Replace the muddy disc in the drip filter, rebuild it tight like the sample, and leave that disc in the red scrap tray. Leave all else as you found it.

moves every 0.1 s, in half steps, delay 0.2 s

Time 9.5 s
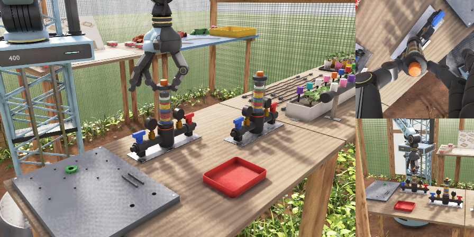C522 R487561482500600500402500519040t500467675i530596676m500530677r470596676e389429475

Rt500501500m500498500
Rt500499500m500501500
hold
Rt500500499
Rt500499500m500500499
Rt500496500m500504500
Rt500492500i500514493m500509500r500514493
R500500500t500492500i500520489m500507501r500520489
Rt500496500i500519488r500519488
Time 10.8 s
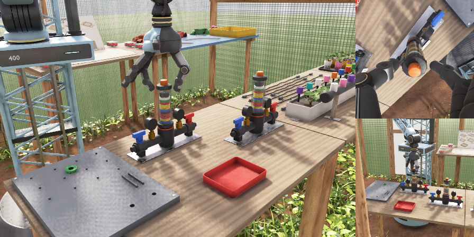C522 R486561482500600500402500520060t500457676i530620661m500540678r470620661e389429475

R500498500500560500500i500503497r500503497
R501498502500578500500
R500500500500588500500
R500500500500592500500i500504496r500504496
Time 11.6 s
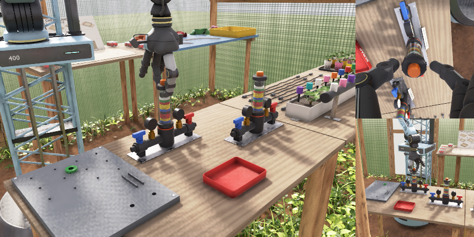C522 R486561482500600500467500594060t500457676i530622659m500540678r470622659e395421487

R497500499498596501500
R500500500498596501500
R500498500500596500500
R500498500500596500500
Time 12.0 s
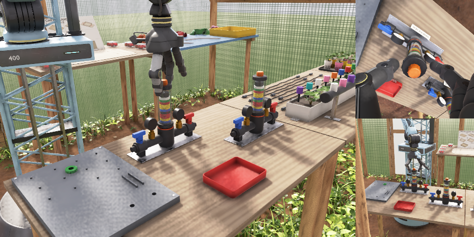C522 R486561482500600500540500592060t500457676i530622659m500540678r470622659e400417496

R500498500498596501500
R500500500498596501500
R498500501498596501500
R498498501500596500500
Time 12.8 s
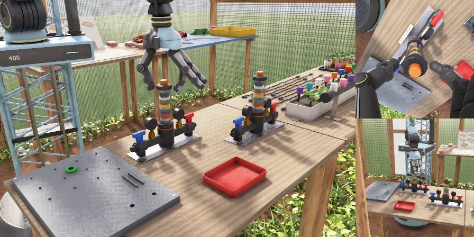C522 R486561482500600500595500468060t500457676i530622659m500540678r470622659e409412513

R498500501500596500500
R500500500498596501500
R501498502498596501500
R500498500500596500500
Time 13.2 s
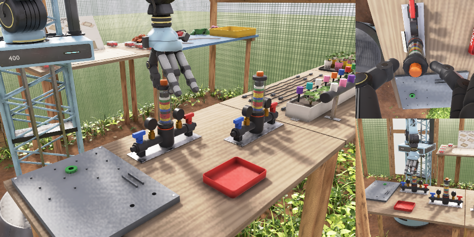C522 R486561482500600501549501413060t500457676i530622659m500540678r470622659e413411521

R497500499500596500500
R500500500498596501500
R501500502498596501500
R500500500498596501500
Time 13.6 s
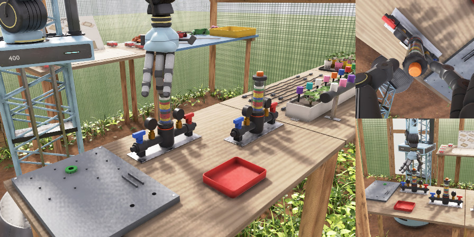C522 R486561482500600501477501403060t500457676i530622659m500540678r470622659e418411529

R499500498498596501500
R500500500498596501500
R501500502497596499500
R500500500499596498500
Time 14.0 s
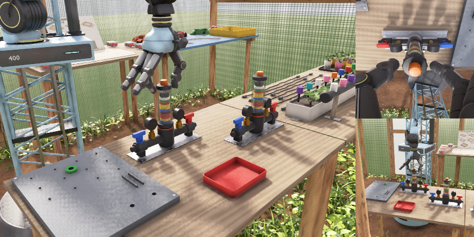C522 R486561482500600500417500444060t500457676i530622659m500540678r470622659e423413537

R500500500500596500500
R499500498501596502500i500503497r500503498
R500498500498586501500t500504500m500496500
R500498500498572501500t500507500m500493500
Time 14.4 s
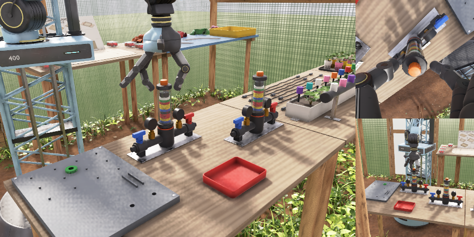C522 R486561482500600501401500515060t500457676i530622659m500540678r470622659e428415545

R498500501500546500500t500510500i500503497m500490500
R500502500500518500500t500503500m500498500
R499500498t500505499i500502498m500492498r500498502
Rt500510497i500499501m500484495r500493506
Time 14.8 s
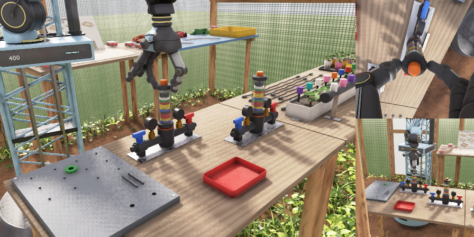C522 R486561482500600500418500557046t500464676i530621660m500533678r470624657e432417551

Rt500517495i500496503m500475492r500493506
R499498498500500500500i500493505r500492506
R500498500500494500500t500517495i500492506m500476492r500492506
R500498500500472500500i500492505r500492506
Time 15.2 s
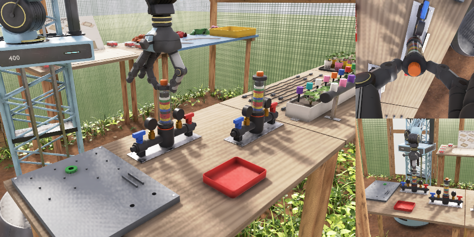C522 R486561482500600500418500557041t500466675i530617663m500530677r470618662e432417551

R499498498500446500500t500517496i500492505r500492505
R499498498500422500500i500492505r500492505
R500498500500408500500i500492505m500475492r500492505
R500498500502404499500i500493504r500492505
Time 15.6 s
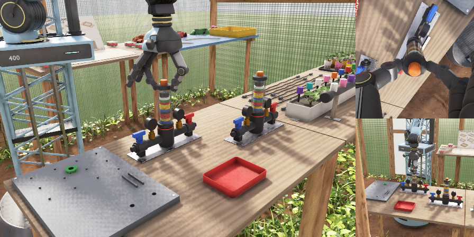C522 R486561482500600500405500532041t500466675i530607670m500530677r470608669e430416549

R500498500502404499500
R500498500502404499500
R500498500500404500500i500498501r500498501
R500500500500402500500
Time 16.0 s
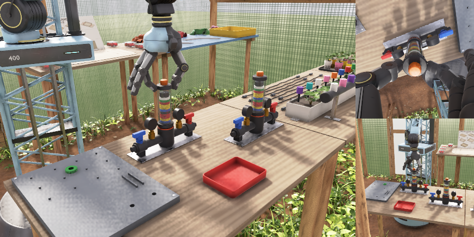C522 R486561482500600500408500460041t500467675i530600674m500531677r470600674e425413541

R500500500502402499500
R500500500502404499500
R501500502502404499500
R501500502502404499500
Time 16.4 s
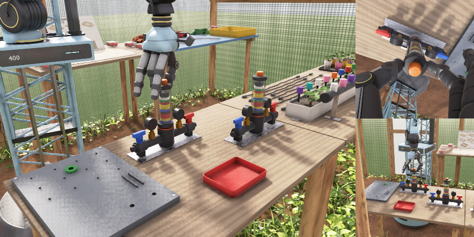C522 R486561482499600500452499413041t500467675i530599675m500531677r470599675e420412533

R501500502502404499500
R501500502502402499500
R501500502503402501500
R502500503503404501500
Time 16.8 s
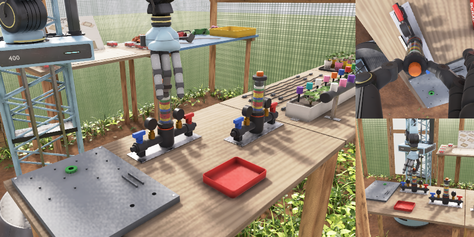C522 R486561482500600499532499405041t500467675i530598675m500531677r470599675e415411525

R501500504500404500500
R501500504500404500500
R501500504503404501500
R501500504503402501500
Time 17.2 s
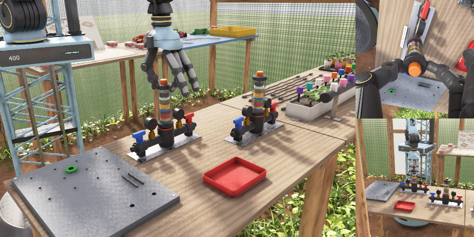C522 R486561482500600499588499452041t500467675i530598675m500531677r470599675e411411518

R499500506501402502500
R499500506501404502500
R498500504503404501500
R498500504503404501500
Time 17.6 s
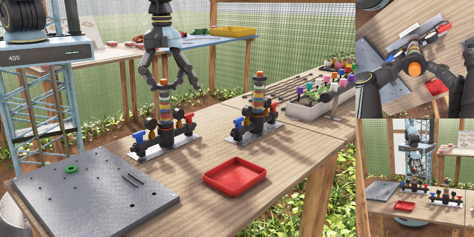C522 R487560482500600499597500524041t500467676i530598675m500531677r470599675e406412510

R496500505501404502500
R496500505501402502500
R496502505501402502500
R495502503501404502500
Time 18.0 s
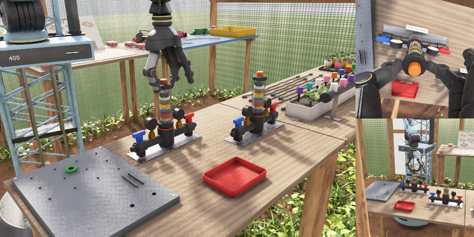C522 R487560482500600500556500583041t500466676i530598675m500531677r470599675e402414501

R495502503501404502500
R497502502501404502500
R497502502501404502500
R496502501502406499500
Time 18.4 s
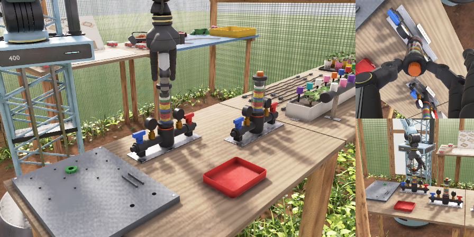C522 R487560482500600500485500599041t500466676i530598675m500530677r470599675e397418492

R496502501502408499500
R496502501501408502500
R497502499501412502500
R497502499500426500500
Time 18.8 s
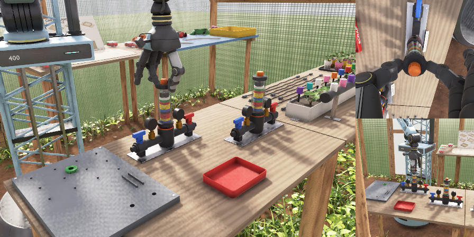C522 R487560482500600500424500564041t500466676i530598675m500530677r470599675e392423483

R498502501500446500500t500510497i500499500m500484496
R500502500500472500500t500502500i500499500m500497500
Rt500499500i500501500m500501500
Ri500501500
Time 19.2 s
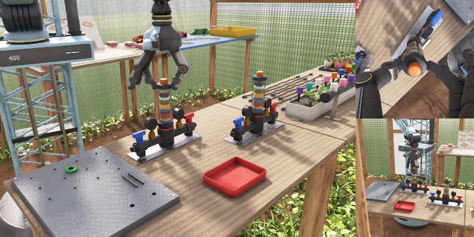C522 R487560482500600500402500520042t500466676i530597675m500531678r470599675e389428476

Rt500499500
Rt500499500m500500499
Rt500496500m500503500
Rt500492500i500512493m500508500r500512493
Ri500515491m500508501r500516490
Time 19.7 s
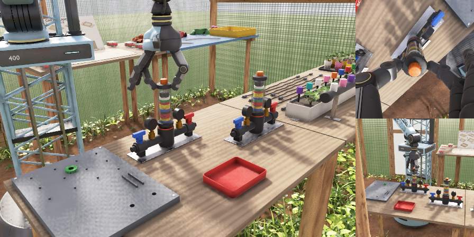C522 R486560482500600500402500519046t500464676i530599675m500533677r470599675e389428476

Ri500515490m500505501r500515490
Rt500498500i500512491r500513490
Ri500511491r500511491
R498498501500510500500i500509493
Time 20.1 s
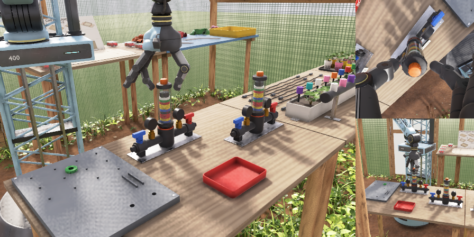C522 R487560482500600500402500519060t500457676i530614666m500541678r470614665e389429476

R498498501500534500500r500505496
R500500500500558500500
R500500500500578500500i500501499
R499498498500588500500
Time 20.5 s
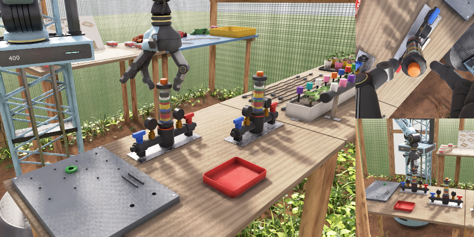C522 R486560482500600500405500530061t500457676i530624658m500541678r470624658e389427477

R500498500500592500500
R500500500500592500500e519480536
R500500500498594501500
R498498501498596501500
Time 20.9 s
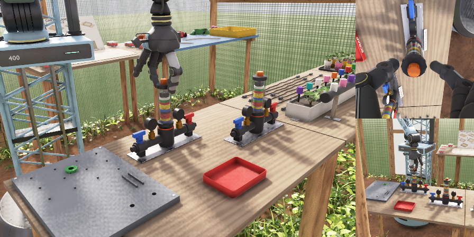C522 R486560482500600500450500586061t500457676i530625657m500541678r470625657e393422485

R501498502500596500500
R500500500500596500500
R499500498500596500500
R500498500498596501500
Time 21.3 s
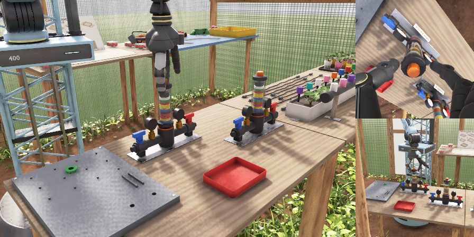C522 R486560482500600500520500598061t500457676i530625657m500541678r470625657e398417494

R498498501498596501500
R500498500500596500500
R498500501500596500500
R500500500498596501500
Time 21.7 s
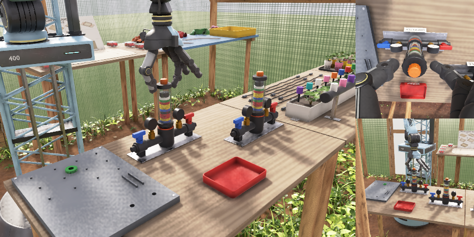C522 R486560482500600500581500558061t500457676i530625657m500541678r470625657e403414503

R500500500498596501500
R500498500499596498500
R498500501499596498500
R498500501498596501500
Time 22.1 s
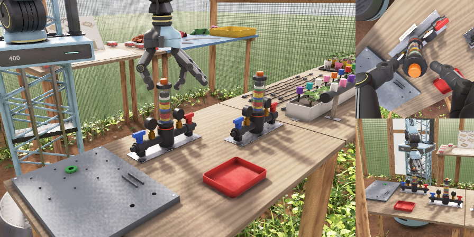C522 R486560482500600500599500488061t500457676i530625657m500541678r470625657e407412511

R500500500498596501500
R500498500500596500500
R500498500500596500500
R500500500500596500500
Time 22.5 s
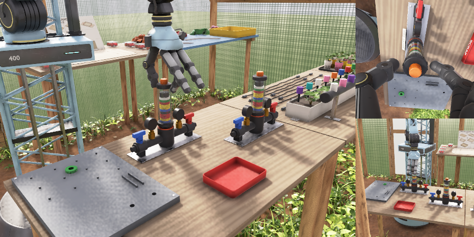C522 R486560482500600500565500424061t500457676i530625657m500541678r470625657e412411519

R500500500498596501500
R500500500498596501500
R501498502500596500500
R500500500500596500500
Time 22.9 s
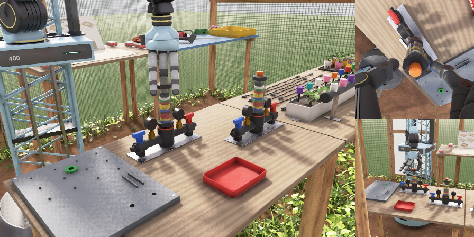C522 R486560482500600500496500400061t500457676i530625657m500541678r470625657e416411527

R499500498498596501500
R500500500498596501500
R501500502498596501500
R498500501498596501500
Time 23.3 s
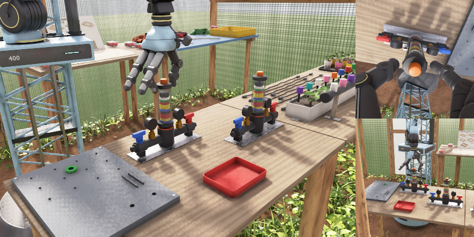C522 R486560482500600500430500429061t500457676i530625657m500541678r470625657e421412535

R500500500500596500500
R500500500500596500500
R499500498498596501500
R500500500498588501500t500503500m500496500
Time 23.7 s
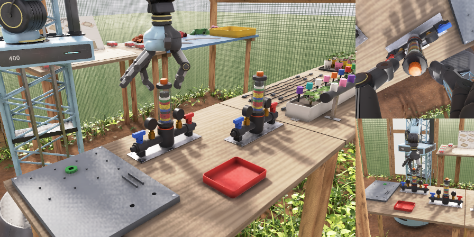C522 R486560482500600501400500495061t500457676i530625657m500541678r470625657e425413543

R501500502500572500500t500507500m500493500
R499500498500548500500t500510500m500490500
R499500498498522501500t500504500m500498500
Rt500505499i500498502m500492498r500498501
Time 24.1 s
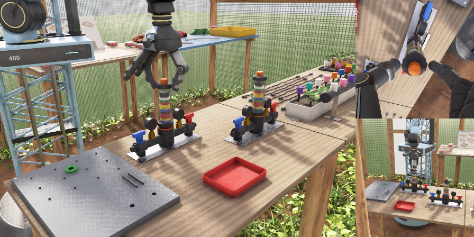C522 R486560482500600501415500553052t500461676i530625657m500536678r470625657e430416550

Rt500511497i500494505m500483495r500495504
Rt500517495i500493506m500474491r500493506
R499498498500484500500t500517495i500492506m500475491r500492506
R499498498502460499500t500517495i500492506m500474491r500492506
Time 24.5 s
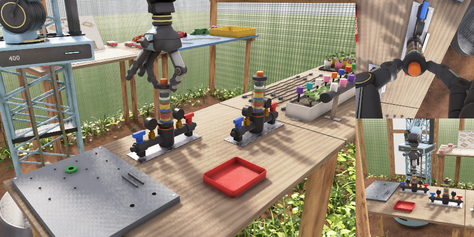C522 R486560482500600500418500558042t500466675i530621660m500531677r470621660e431417552

R499498498502436499500i500492506m500474492r500492506
R500498500500416500500i500492505r500492505
R500498500500406500500i500492505r500492505
R500498500502404499500i500492505r500492505
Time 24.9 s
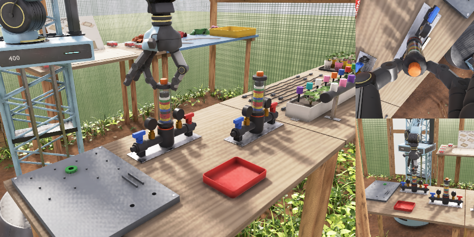C522 R486560482500600500403500525041t500466675i530612667m500531677r470612667e429415548

R500498500502404499500i500492505r500492505
R500498500500402500500i500492504r500492504
R500498500500402500500
R500498500502404499500r500496502
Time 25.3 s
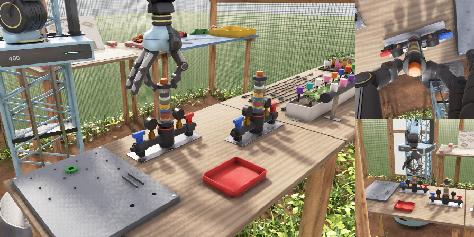C522 R486560482499600500412499453041t500467675i530602673m500531678r470602673e424413540

R500498500502404499500i500496501r500496502
R501498502502404499500
R501498502502404499500
R501498502502402499500
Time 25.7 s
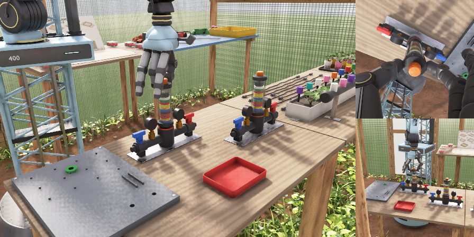C522 R486560482499600499466499406041t500467675i530595676m500531678r470596676e419411532

R501498502502402499500
R501498502503404501500
R501500502503404501500
R501500504503404501500
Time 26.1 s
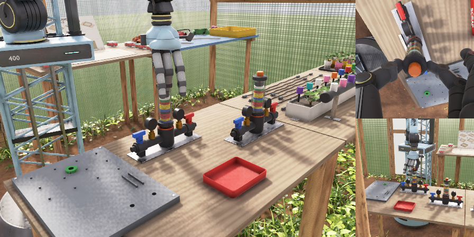C522 R486560482500600499539499408041t500467675i530594676m500531678r470594677e414410525

R501498504503404501500
R501500504503402501500
R498500504503402501500
R498500504503404501500
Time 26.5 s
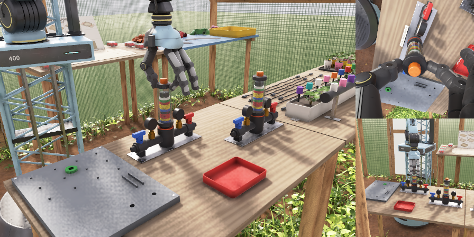C522 R486560482500600499591500458041t500467675i530594676m500531678r470594677e410411517

R499500506501404502500
R499500506501404502500
R498500504501404502500
R498500504501402502500
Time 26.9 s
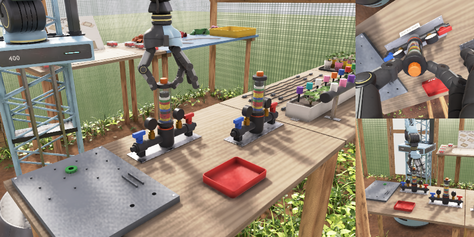C522 R487560482501600499595500531041t500467675i530594676m500531678r470594677e405412509

R496500505501402502500
R495500503501404502500
R497500502501404502500
R497500502501404502500
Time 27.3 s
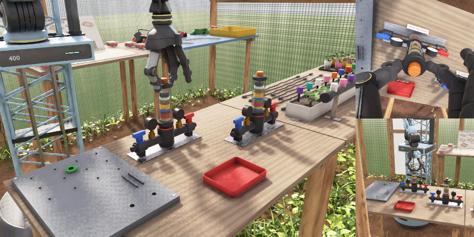C522 R487560482501600500549500587041t500466675i530594676m500530678r470594677e401414500

R497500502501404502500
R496500501501404502500
R496500501500406500500
R496500501500406500500
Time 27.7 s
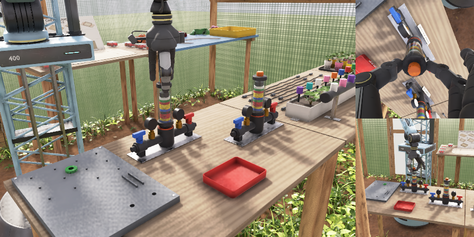C522 R487559482500600500478500597041t500466675i530594676m500530678r470594677e396418491

R497500499500408500500
R498500501500408500500
R499502503500418500500
R500500500500432500500
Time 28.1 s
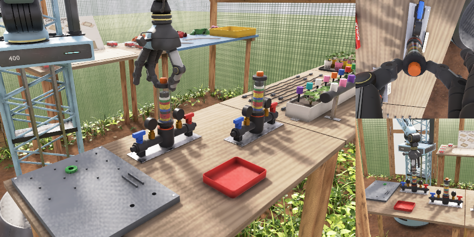C522 R486559482500600500419500559041t500466675i530594676m500530678r470594677e391423483

R500498500500456500500
R500494500
R500494500500498500500
hold
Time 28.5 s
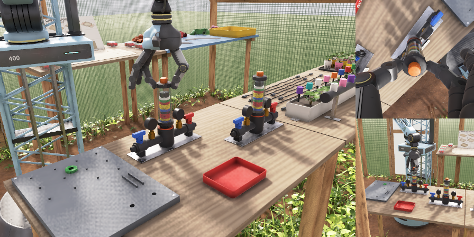C522 R486559482500600500402500519041t500466675i530594676m500530678r470594677e389428476

hold
hold
R498482501
R498462501
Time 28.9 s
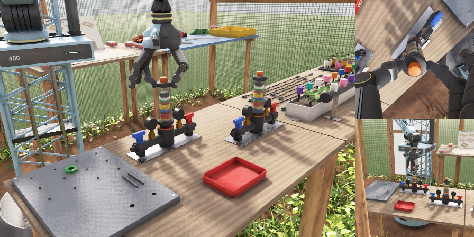C522 R486559482500600500402500519041t500466675i530594676m500530678r470594677e388428476

R500442500
R500432500
R500428500e476478511
R500428500e476480511
